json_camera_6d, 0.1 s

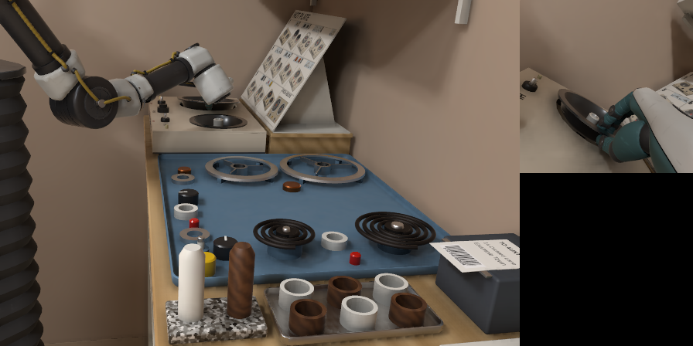R -134 -184 1433, -11 53 84, 5 -84 53, 0, tips 15 40 124, 23 52 126, 7 54 125, -10 43 56, -22 42 51. Base. Camera 369, 6 -95 -32
{"arm": {"position": [-0.134, -0.184, 1.433], "rotation": [-0.992, -0.106, -0.066, 0.054, -0.844, 0.534], "gripper": 0.000, "thumb": [0.015, 0.040, 0.124], "index": [0.023, 0.052, 0.126], "middle": [0.007, 0.054, 0.125], "ring": [-0.010, 0.043, 0.056], "little": [-0.022, 0.042, 0.051]}, "base": [0.000, 0.000, 0.000]}

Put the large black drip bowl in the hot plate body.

{"arm": {"position": [-0.134, -0.185, 1.433], "rotation": [-0.992, -0.106, -0.066, 0.055, -0.845, 0.532], "gripper": 0.000, "thumb": [0.017, 0.052, 0.119], "index": [0.021, 0.043, 0.122], "middle": [0.006, 0.046, 0.120], "ring": [-0.010, 0.043, 0.056], "little": [-0.022, 0.042, 0.051]}, "base": [0.000, 0.000, 0.000]}
